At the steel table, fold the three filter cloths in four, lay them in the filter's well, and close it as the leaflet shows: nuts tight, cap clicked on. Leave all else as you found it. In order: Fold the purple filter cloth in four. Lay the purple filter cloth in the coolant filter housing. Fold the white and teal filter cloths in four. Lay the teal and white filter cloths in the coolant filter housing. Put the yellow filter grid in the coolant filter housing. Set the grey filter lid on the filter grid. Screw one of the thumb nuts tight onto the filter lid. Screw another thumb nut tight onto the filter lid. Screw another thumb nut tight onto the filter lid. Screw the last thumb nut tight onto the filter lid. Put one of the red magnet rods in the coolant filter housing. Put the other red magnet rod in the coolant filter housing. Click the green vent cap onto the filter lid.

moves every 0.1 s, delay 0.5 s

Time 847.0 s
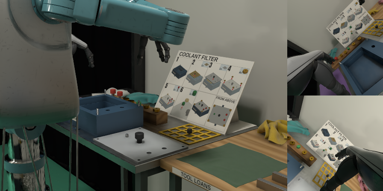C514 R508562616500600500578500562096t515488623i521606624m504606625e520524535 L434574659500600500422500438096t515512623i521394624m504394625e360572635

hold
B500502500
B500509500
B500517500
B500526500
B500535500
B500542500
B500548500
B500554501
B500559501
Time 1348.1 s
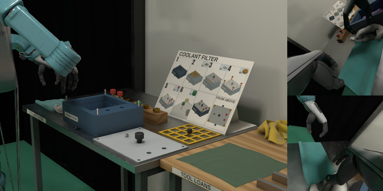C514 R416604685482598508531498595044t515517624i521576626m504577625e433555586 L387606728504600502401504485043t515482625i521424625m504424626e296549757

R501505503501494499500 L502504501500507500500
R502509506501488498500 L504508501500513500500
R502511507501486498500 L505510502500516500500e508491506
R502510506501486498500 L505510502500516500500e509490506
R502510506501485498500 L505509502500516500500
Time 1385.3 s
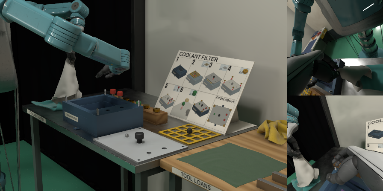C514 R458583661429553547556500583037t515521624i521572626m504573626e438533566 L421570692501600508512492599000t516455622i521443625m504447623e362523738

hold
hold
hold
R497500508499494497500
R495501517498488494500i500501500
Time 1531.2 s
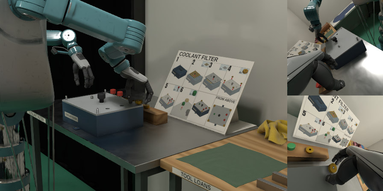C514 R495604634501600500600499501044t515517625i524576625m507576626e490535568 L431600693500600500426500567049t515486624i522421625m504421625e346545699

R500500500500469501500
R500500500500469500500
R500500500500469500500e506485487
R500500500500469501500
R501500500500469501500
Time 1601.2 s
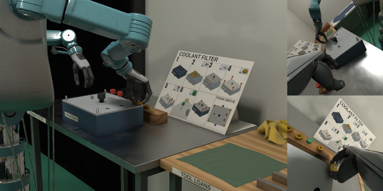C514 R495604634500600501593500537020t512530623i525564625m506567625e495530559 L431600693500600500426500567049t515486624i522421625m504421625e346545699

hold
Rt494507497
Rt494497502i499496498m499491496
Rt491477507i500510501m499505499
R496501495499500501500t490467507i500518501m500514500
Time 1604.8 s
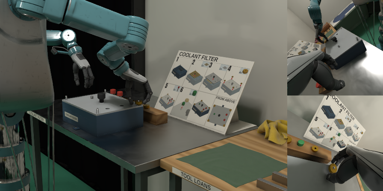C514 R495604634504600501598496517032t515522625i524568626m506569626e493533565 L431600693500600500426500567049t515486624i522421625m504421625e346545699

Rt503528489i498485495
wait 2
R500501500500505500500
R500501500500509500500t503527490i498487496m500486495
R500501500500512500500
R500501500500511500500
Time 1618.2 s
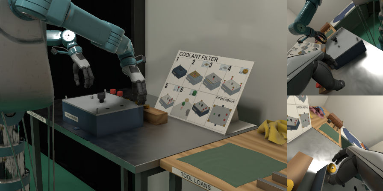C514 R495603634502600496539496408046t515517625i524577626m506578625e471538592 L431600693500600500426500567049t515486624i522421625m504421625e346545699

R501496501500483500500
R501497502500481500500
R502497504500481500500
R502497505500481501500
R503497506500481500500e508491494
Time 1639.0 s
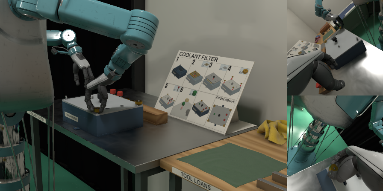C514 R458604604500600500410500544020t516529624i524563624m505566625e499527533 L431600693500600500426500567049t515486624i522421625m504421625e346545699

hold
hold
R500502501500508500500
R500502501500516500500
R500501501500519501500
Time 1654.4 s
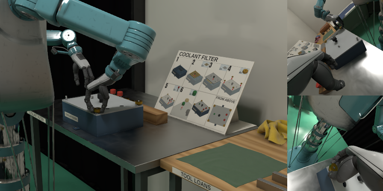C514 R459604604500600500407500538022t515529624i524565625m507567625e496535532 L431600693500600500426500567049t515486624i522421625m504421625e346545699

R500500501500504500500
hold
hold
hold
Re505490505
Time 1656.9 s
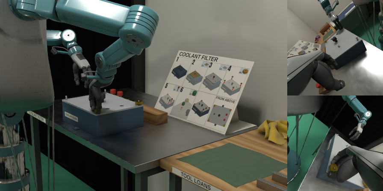C514 R458605604500600500466500594022t515528624i524565625m506566625e498524525 L431600693500600500426500567049t515486624i522421625m504421625e346545699

R500500501500519500500t500515495
R500500501500519500500e495512504
R500499501500519500500
R500499501500519500500
R500500500500519500500
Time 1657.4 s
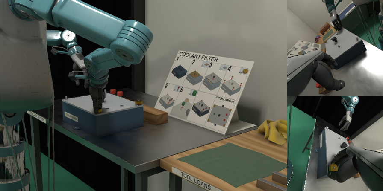C514 R458604604500600500500500600022t516529624i524566625m506566625e494534519 L431600693500600500426500567049t515486624i522421625m504421625e346545699

R500499500500518499500
R500499500500518499500
R500500501500519500500
R500500500500519500500
R500499500500519500500e494514514
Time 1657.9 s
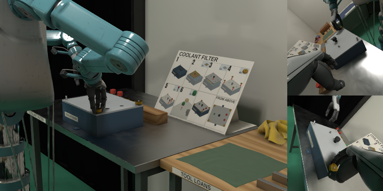C514 R458604604500600500535500594022t515529624i524566625m506566625e491541521 L431600693500600500426500567049t515486624i522421625m504421625e346545699

R500499500500519500500
R500500500499518500500
R500500500499518500500t500515496
R500499500500519500500
R500499500500519500500
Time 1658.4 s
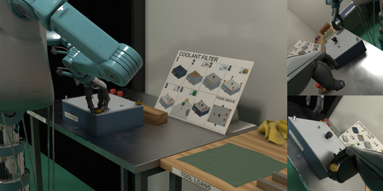C514 R458604604500600501565499576022t515529623i524566625m506567625e486550525 L431600693500600500426500567049t515486624i522421625m504421625e346545699

R500500500500518500500e490512516
R500500500500518500500
R498499502500518500500e503497526
R497500503500516501500e526468546
R499500501499516500500t501515495i499493497m500489496e536448558
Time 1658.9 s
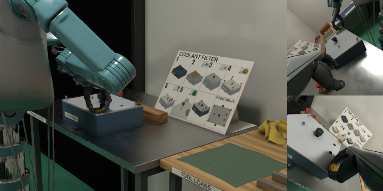C514 R458604605500600501587500549022t515529624i524566625m506567625e481558533 L431600693500600500426500567049t515486624i522421625m504421625e346545699

R502499499499518500500t503516494i499492497m500486495e524455551
R502499499499519500500t503519493i499491497e510469538
R501499498499519500500t503521493m500486495e503479529
R501499499499519500500t501514496i499496499m501490497e500484524
R500499499499519500500e499489519
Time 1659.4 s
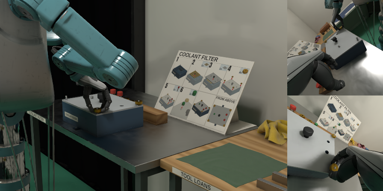C514 R458605605500600501598500522022t513531623i524565625m505569626e482557546 L431600693500600500426500567049t515486624i522421625m504421625e346545699

R500499499500517501500t501517495i499494499m500490496e498492514
R500499499500510501500t500514496i499495499m499491496
hold
Rt501517495i499494498m500489496
Rt501520494i498492498m500488496
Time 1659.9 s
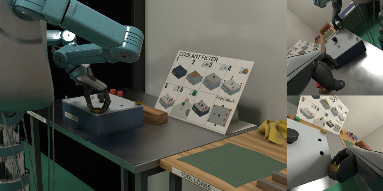C514 R458605605501600501599499485022t515529624i524565624m506567626e488541566 L431600693500600500426500567049t515486624i522421625m504421625e346545699

Rt501515496i499494498m500491497
Rt500504499i500499500m500497499
Rt500499500i500501500m500501500
Rt500498500i500502500
Rt500498500i500502500m499502500
R500500500t499498500i500502500m499502500
Rt499493500i500506500m500506500
Rt500490500i499509500m501508500
hold
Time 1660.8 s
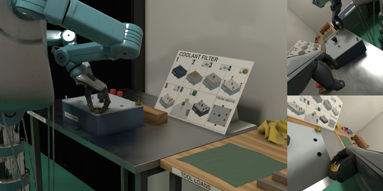C514 R458604605500600501596500472023t515529624i525565625m506568626e488539570 L431600693500600500426500567049t515486624i522421625m504421625e346545699

hold
Ri500502500
hold
hold
hold
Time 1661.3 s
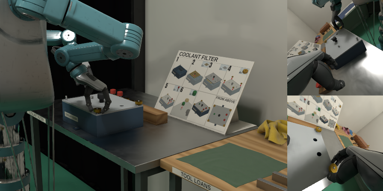C514 R458604605500600500596500473037t514522624i524572625m506574626e488539569 L431600693500600500426500567049t515486624i522421625m504421625e346545699

R501499499500496500500
R501499499500483500500
R501500500500469500500e510480497
R500500500500462500500
R500499500500461500500e513473493
R500500499500461500500
R500500499500461500500e512484476
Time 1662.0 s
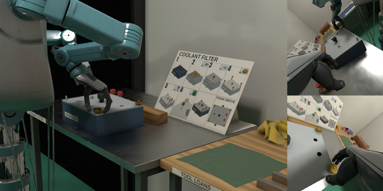C514 R458604605500600501597500475046t515516624i524577625m506577626e488539569 L431600693500600500426500567049t515486624i522421625m504421625e346545699

R500500499500462500500e513495459
R500500499500462500500e512500448
R500500500500461500500e508501444
R500500501500461500500e505498446
R501500500500462501500e501496450
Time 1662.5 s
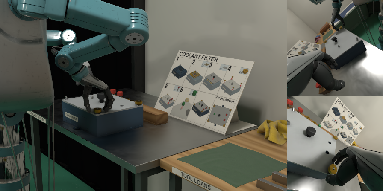C514 R459604605500600500592500539046t515516624i524577625m506577626e494526566 L431600693500600500426500567049t515486624i522421625m504421625e346545699

R501500500501462501500e500491461
R501500500501461501500e501485477
R501500500500461500500e503481491
R501500501500462501500e504478505
R501500501500465501500e505473519
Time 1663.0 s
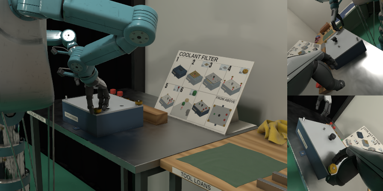C514 R458604605501600499543500590046t515516624i524577625m506577626e500525542 L431600693500600500426500567049t515486624i522421625m504421625e346545699

R501499501500476501500
R501499501500487500500e502483517
R500500501500492500500
R500500500500493500500
R500500500499493500500
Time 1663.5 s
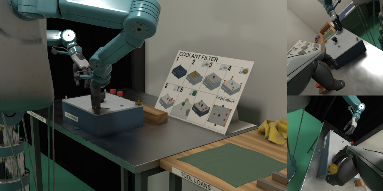C514 R458604604501600500473500596046t515516624i524577625m506577626e501517532 L431600693500600500426500567049t515486624i522421625m504421625e346545699

R500500500499493500500
R500500500500493500500e499489514
R500500500500493500500e499493510
R501501500500493500500e499498507
R501501500500493500500e500499504 Le500499500
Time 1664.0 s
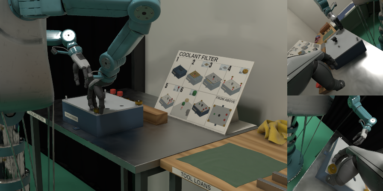C514 R458604605500600501447499585046t515516624i524577625m506577626e502507541 L431600693500600500426500567049t515486624i522421625m504421625e346545699

R500501501500489500500e501515490
R499500501500483500500e502530474
R499499499500479500500
R500499499500476500500
R500500500500470500500
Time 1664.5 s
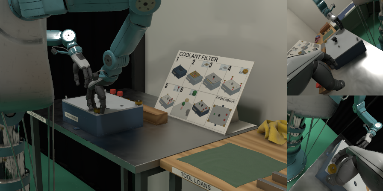C514 R458604605500600500437500578046t515516624i524577625m506577626e501502548 L431600693500600500426500567049t515486624i522421625m504421625e346545699

R500500500500465500500
R500500500500462500500
R500500500500461500500e496506531
R500500501500461500500
R500500501500461499500
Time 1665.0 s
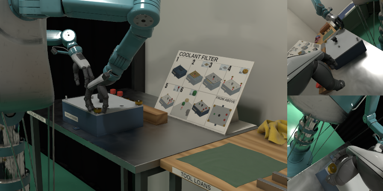C514 R459604605500600500416500554046t515516624i524577625m506577626e502513541 L431600693500600500426500567049t515486624i522421625m504421625e346545699

R500500500500461499500e492499534
R500500500500461499500
R500500500499461499500
R500500500499462500500e488498531
R500500500500462500500
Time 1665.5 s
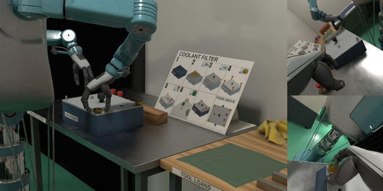C514 R459604605500600501401500488046t515516624i524577625m506577626e500519554 L431600693500600500426500567049t515486624i522421625m504421625e346545699

R500500500500461499500
R499501500500461499500e489508517
R500500500500462499500e491513511
R500500500500462500500
R500500500500462500500
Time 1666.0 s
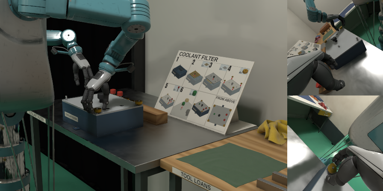C514 R458604605499600500433500425046t515516624i524577625m506577626e494519571 L431600693500600500426500567049t515486624i522421625m504421625e346545699

R500500500500461499500
R500500500500461499500
R500500500500462500500
R500500500500465500500e494489511
R500500500500478500500
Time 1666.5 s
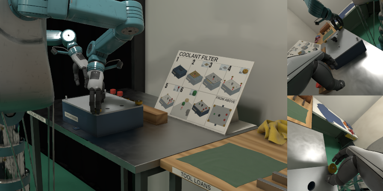C514 R458604605499600500499500400046t515516624i524577625m506577626e489522579 L431600693500600500426500567049t515486624i522421625m504421625e346545699

R499500502500492500500
hold
R500501500
hold
Rt500506500i500495500m500494499
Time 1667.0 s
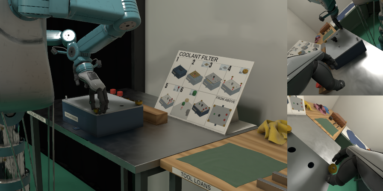C514 R459604605500600500559500420046t515516624i524577625m506577626e485518586 L431600693500600500426500567049t515486624i522421625m504421625e346545699

Rt500511500i500489500m500488499
Rt500512500i500488500m500487499
Rt500507500i500493500m500493500
Rt500503499i499500499m500499499
Rt501511497i499497499m500496498
Rt502520493i498492497m499491496
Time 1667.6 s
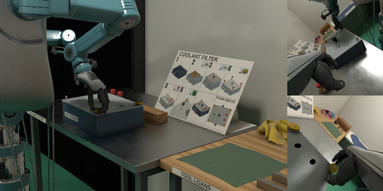C514 R458604605500600500570500428044t515517624i524576625m506577626e485517587 L431600693500600500426500567049t515486624i522421625m504421625e346545699

Rt502520493i499490497m499490496
Rt502521493i499488497m499487495
Rt501513496i499492498m500490497
Rt500513497
Rm500491497
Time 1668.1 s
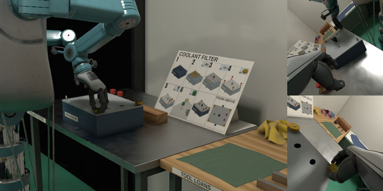C514 R458604605500600500569500428024t515529623i523567625m507568625e485517587 L431600693500600500426500567049t515486624i522421625m504421625e346545699

hold
R499500500500504500500
R500500500500512500500t501515495
R500500500500518500500t501518494i499491498m500490496
R500500500500520500500t501516495i499492498m500490497
R500500500500520500500t501514496i499493498m500491497
R500500500500519500500
R500500500500519500500
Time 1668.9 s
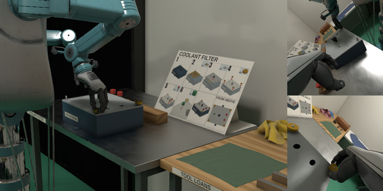C514 R459604605500600500566500425022t515529624i523566625m506567625e485517587 L431600693500600500426500567049t515486624i522421625m504421625e346545699

R500500500500520500500
R499500500500520500500
R500500500500520500500
R500500500500519500500e504501493
R500500500500519500500
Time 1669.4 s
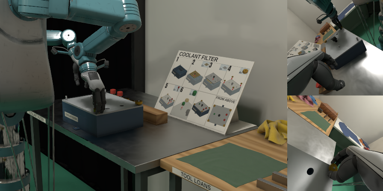C514 R459604605500600500539500408022t515529624i524566625m506567625e486520584 L431600693500600500426500567049t515486624i522421625m504421625e346545699

R500500500500520500500
R499500500500520500500
R500500500501520500500
R500500501501519500500t501515495
R500500501500519500500t501514496
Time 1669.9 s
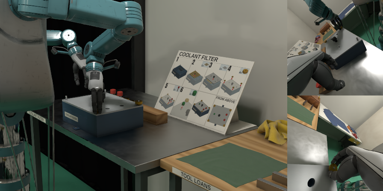C514 R459604605500600500500500400022t515529624i524566625m507567625e488522580 L431600693500600500426500567049t515486624i522421625m504421625e346545699

R500500500500520500500t501515495e505500490
R500500500500520500500t501517495i499491498m499489496
R500500500500519501500t501515495i499493498m499490496
R499500501500519501500t501517495i499491498m499489496
R499500501500520500500t501520493i499490497m500488495
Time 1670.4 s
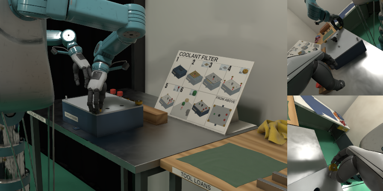C514 R459604605500600500464501407022t515529624i524566625m507567625e491524574 L431600693500600500426500567049t515486624i522421625m504421625e346545699

R499500501500520500500t501521493m500487495
R499500501501520500500t501523492i498488497m500486495e506499485
R500500500501519500500
R500499500500519500500
R500500501500520500500
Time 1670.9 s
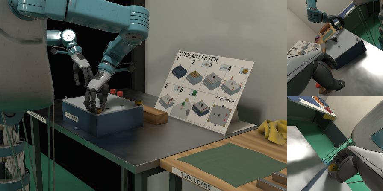C514 R459604605500600500436500423022t515529624i524566625m506567625e494525568 L431600693500600500426500567049t515486624i522421625m504421625e346545699

R500500501500520500500
R500500501501519500500
R500500501501519500500t502522493i498490497e503498483
R500500501501520500500
R500500501500520500500
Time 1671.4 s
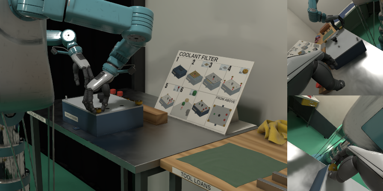C514 R459604604500600500411500455022t515529624i524565625m507567625e497525560 L431600693500600500426500567049t515486624i522421625m504421625e346545699

R500500501500519500500t502521493i498491497m499487495
R500500501500519500500
R500500501501520500500t502520493m499488495e502496483
R500500501501520500500m499488496
R500500501500520500500
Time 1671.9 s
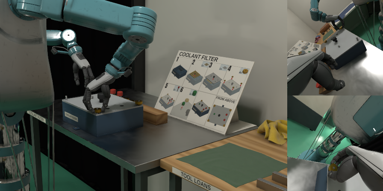C514 R459604604500600500401500490022t515529624i524565625m507567625e499525550 L431600693500600500426500567049t515486624i522421625m504421625e346545699

R500500501500519500500t501521493
R500500501501515500500
hold
R500500501500502500500
hold
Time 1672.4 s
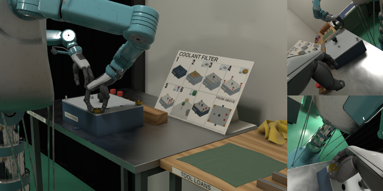C514 R459604604500600500403500526022t516529624i524565625m506566625e500524541 L431600693500600500426500567049t515486624i522421625m504421625e346545699

hold
R500500501500508499500
R500500501500516499500
R500500501501519500500
R500500501501519500500e501493490
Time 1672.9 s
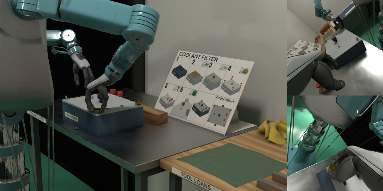C514 R459604604500600500410500543022t516529624i524565625m506566625e500524536 L431600693500600500426500567049t515486624i522421625m504421625e346545699

R500500501500519500500
R500500501500519500500
R500499501500520500500
R500500501500520500500
R500500501500519500500t500517495i499493498m500490496
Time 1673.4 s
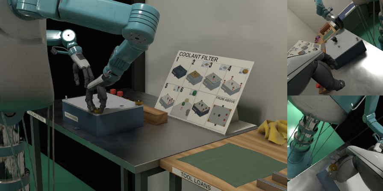C514 R458604604500600500419500559022t516529624i524565625m506566625e500523533 L431600693500600500426500567049t515486624i522421625m504421625e346545699

R500500500500520500500t499515496i499494499m500491497
R500500501501520499500t499514496i499495499m500492497
R500500501501520499500
R501500500500520500500
R501500500500520500500t501514496
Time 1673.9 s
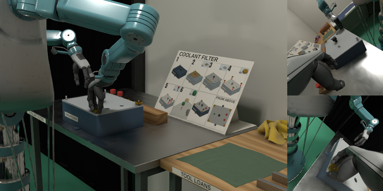C514 R458604604500600500445500584022t516529624i524565625m506566625e499523527 L431600693500600500426500567049t515486624i522421625m504421625e346545699

R500500501500520500500
R500500501500520500500
R500500500500519500500
R500500500500519500500
R500500500500520500500
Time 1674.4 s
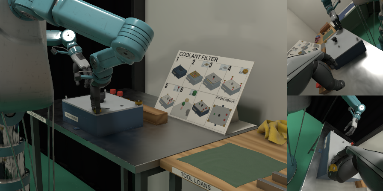C514 R458604604500600500482500598022t514528624i524565625m507566626e494532519 L431600693500600500426500567049t515486624i522421625m504421625e346545699

R500500500500520500500
R500500500500520500500e494514507
R500500500500519500500t502515496m499491496
R500500500500519499500
R500500500500520499500
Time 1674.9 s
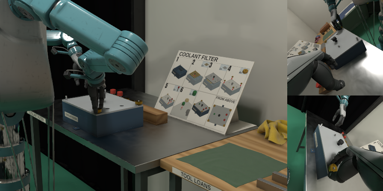C514 R458604604500600500518500598022t514528624i524565625m507566625e490541518 L431600693500600500426500567049t515486624i522421625m504421625e346545699

R500500500500520500500
R500500500500519500500
R500500500500519500500i499494498e492514515
R500500500500520500500
R500500500500520500500
